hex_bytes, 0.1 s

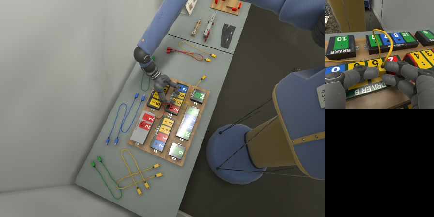R 16 1090 422, 56 63 -54, -65 -7 -75, 6, tips 0 -13 157, 15 16 161, -15 15 163. Base. Camera 2005, -5 95 32, 100 5 0

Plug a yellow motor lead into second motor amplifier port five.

800800800800800800FFF800800800800800800800800800800800800
